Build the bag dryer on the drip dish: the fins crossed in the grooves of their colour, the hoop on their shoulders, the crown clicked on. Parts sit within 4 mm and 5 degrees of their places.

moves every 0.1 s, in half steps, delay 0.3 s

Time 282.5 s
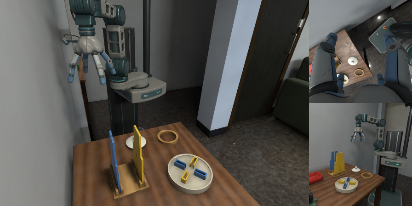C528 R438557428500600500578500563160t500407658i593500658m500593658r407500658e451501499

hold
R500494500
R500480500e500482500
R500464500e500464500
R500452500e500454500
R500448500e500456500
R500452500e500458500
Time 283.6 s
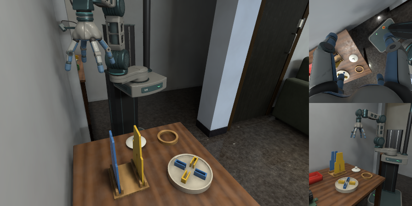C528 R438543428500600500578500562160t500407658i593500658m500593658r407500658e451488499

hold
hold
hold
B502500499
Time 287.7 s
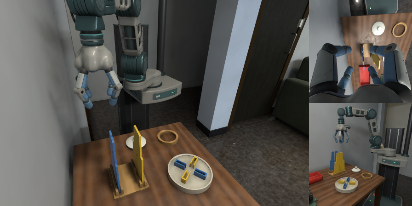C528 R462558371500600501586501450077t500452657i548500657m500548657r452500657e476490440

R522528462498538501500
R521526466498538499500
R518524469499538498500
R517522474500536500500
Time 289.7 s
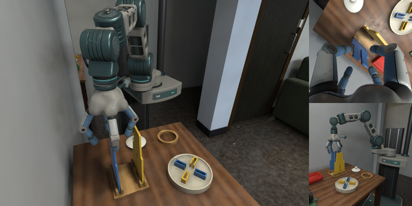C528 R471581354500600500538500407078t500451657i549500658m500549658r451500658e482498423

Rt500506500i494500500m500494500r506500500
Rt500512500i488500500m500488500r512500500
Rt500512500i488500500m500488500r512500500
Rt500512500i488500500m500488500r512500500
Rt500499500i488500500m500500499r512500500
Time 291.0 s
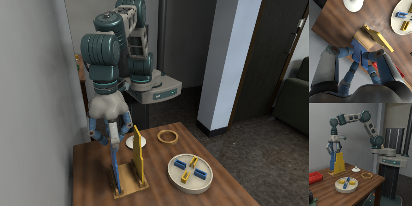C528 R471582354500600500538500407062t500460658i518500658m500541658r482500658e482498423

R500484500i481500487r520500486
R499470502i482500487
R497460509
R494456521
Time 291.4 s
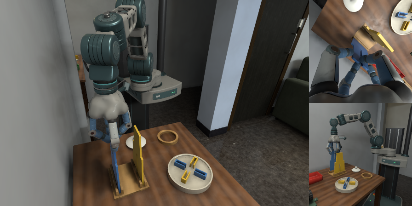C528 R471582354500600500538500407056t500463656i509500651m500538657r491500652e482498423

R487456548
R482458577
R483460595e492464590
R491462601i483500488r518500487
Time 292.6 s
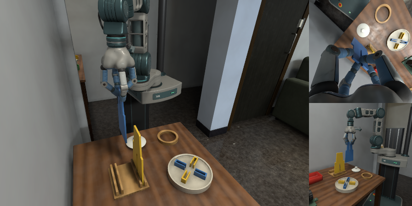C528 R476560393500600499541499409056t500463656i509500651m500538657r491500652e486486466

R603512460500474500500
R601514453500476500500
R597518447500476500500
R593520442499478498500
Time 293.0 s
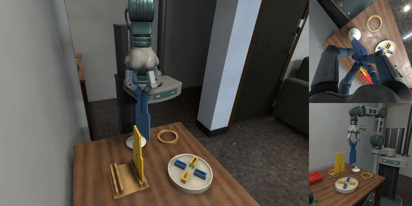C528 R498560390500600500558500419056t500463656i509500651m500538657r491500652e492486459

R591520441498478499500
R588522440498476499500
R582524439499476498500
R572526442499476498500i483500489m500462481r517500488
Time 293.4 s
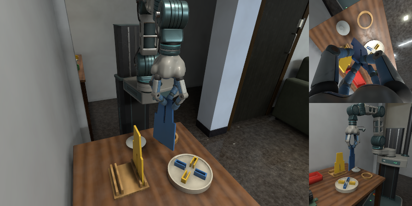C528 R518564378500600501571501430056t500463656i509500651m500538657r491500652e501488445

R551524455498482499500
R532518474498490499500
R513508488498496499500
R503502495
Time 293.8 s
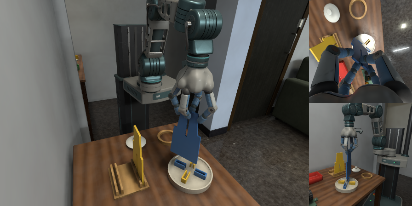C528 R535570366500600501582501443056t500463656i509500651m500538657r491500652e511493431

hold
hold
R500508500
R502518499
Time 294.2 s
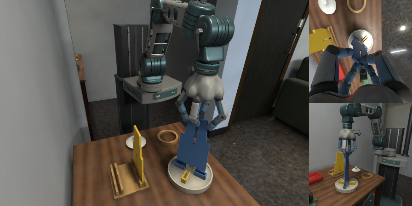C528 R538572364500600500584500446056t500463656i509500652m500538657r491500652e512494430

R502522499
R501520502
R501520502
R500522500
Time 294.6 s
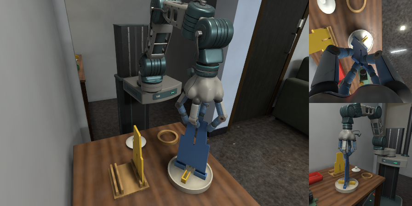C528 R538574364500600500584500446056t500463656i509500652m500538657r491500652e512494429

R499520498
R498516501
Rt500525490i484500489r516500489
R500504500
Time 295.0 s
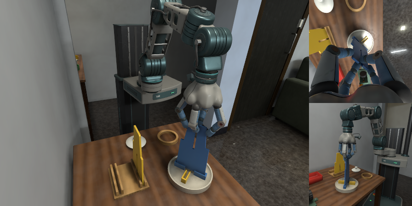C528 R538579364500600500584500446056t500463656i509500652m500538657r491500652e512495428

hold
hold
R500502500t500519493i488500492m500470487r512500492
R500498500t500506498i496500498m500489497r504500498
R500490500t500499500i501500500m500501500r499500500
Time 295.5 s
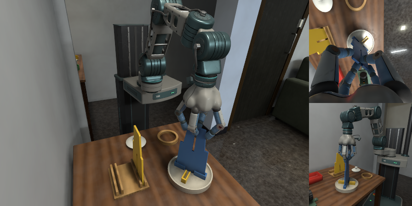C528 R538580364500600500584500446056t500463656i509500652m500538657r491500652e512495428

R500480500500498500500t500497500i503500500m500503500r497500500
R500458500t500495500i505500500m500505500r495500500
R496440501500494500500t500482500i535500503m500517500r465500503
R487442500500482500500t500480501i540500505m500520500r460500505
R477456499500468500500t500489501i535500504m500512501r466500504
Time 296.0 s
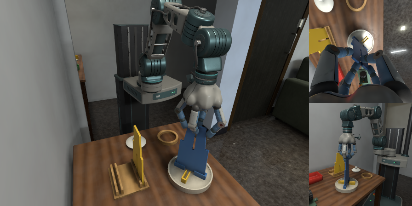C528 R538577364500600500584500446062t500460657i511500652m500541657r488500652e512495429

R461470497500462500500t500499500m500502500r482500501
R447480497501460502500i509500500m500498500r492500500
R434488497501460502500i504500500r496500500
R424494496500460500500
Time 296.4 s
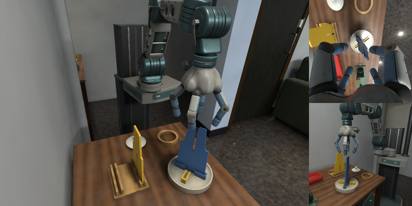C528 R533565363500600500593500464096t500443658i551500657m500557658r449500657e509493431

R413500497502462499500
R405506496500462500500
R405510496500460500500
R407514497500460500500
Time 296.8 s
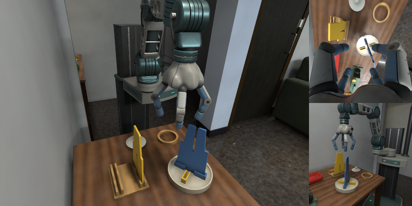C528 R517564363500600500600500493093t500444657i555500657m500556657r445500657e500492433

R415520497500462500500
R426526497501462502500
R448528499501470502500
R470526499498480501500
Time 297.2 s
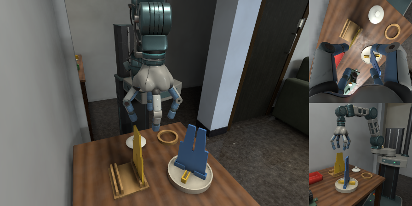C528 R500566362501600500598499519093t500444657i555500657m500556657r445500657e492492433

R489516499
R498506501
R500500500500500500500
hold
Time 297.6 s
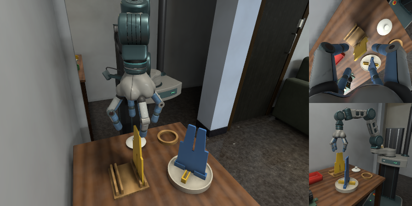C528 R490572362500600500593500538093t500444657i555500657m500556657r445500657e486492433

hold
R500512500
R500526500
R500544500
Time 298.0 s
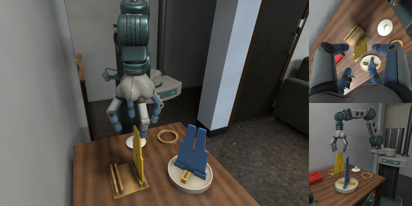C528 R490572362500600500593500538093t500444657i555500657m500556657r445500657e486492433

R500558500
R500564500e493512483
R500560500
R501546502
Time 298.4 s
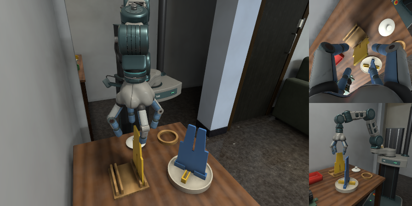C528 R490581362500600500593500538093t500444657i555500657m500556657r445500657e486494430

R501530502
R500514500
hold
R500500500
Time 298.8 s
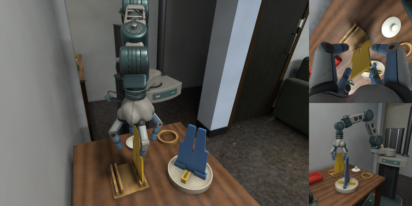C528 R490591362500600500593500538093t500444657i555500657m500556657r445500657e485496427

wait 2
Ri492500501r508500501
Ri494500502r507500502
Ri493500502r507500502
Ri492500501r508500501
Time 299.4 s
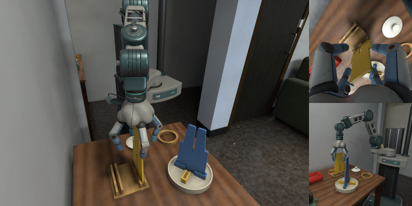C528 R490592362500600500593500538093t500444657i555500657m500556657r445500657e485496427

Ri491500500r510500500
Ri490500500r510500500
Ri490500499r510500499
Ri490500499r511500498
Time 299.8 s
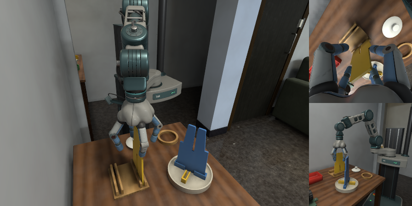C528 R490592362500600500593500538093t500444657i545500659m500556657r455500659e485496427

Ri489500499r511500498
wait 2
R500486500
R500470500
R502454499500502500500
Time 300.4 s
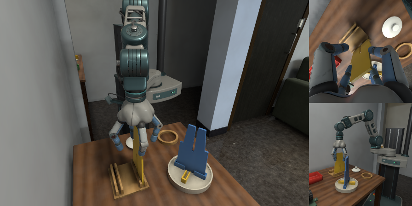C528 R490591362500600500593500538093t500444657i543500661m500556657r457500660e485496427

R502440499500506500500
R508424500500516500500
R517410501500526500500
R530404501501532502500
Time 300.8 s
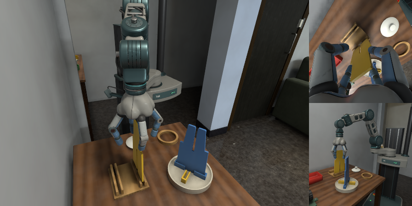C528 R490582362500600500593500536093t500444657i543500661m500556657r457500660e485494430

R535402500502532501500
R544404499502530499500
R551408501500530500500
R559414503500532500500
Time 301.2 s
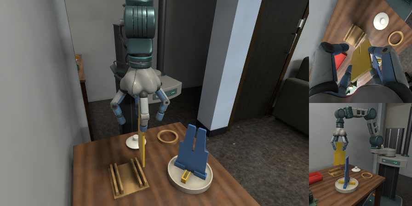C528 R495563362500600500599500515093t500444657i543500661m500556657r457500660e489492434

R570420502502532499500
R576428502502532499500
R582438502500534500500
R589454504500536500500
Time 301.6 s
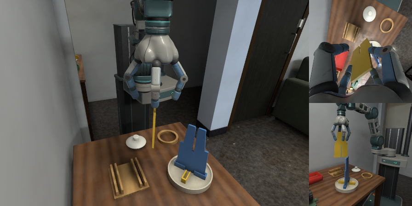C528 R507544362500600500600500492093t500444657i543500661m500556657r457500660e497492433

R591470504502536499500
R584486502502536499500
R574500503500536500500
R555508502500530500500
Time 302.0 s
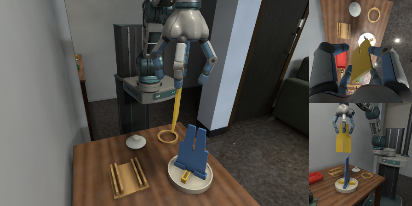C528 R525533363500600500594500467093t500444657i543500661m500556657r457500660e508494428

R534512502500522500500
R515510500
hold
hold
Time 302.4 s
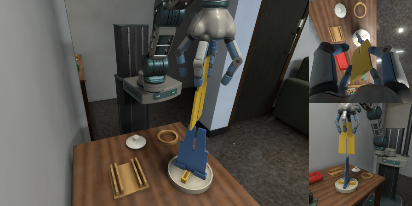C528 R537534363500600500585500447093t500444657i543500661m500556657r457500660e516496427

R501508502500500500500
R501518504
R502528506
R501538504
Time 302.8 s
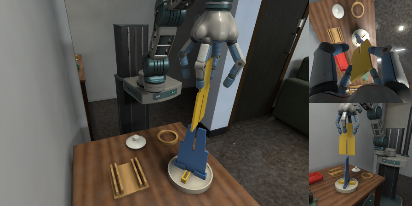C528 R538535363500600500584500446093t500444657i543500661m500556657r457500660e516496427

R501556502
R500570500
R498578501
R498578501
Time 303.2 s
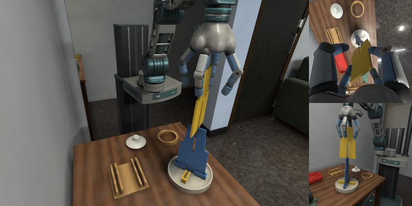C528 R538544364500600500584500446093t500444657i543500661m500556657r457500660e514494430

R501566502
R501550502
R500536500
R500532500
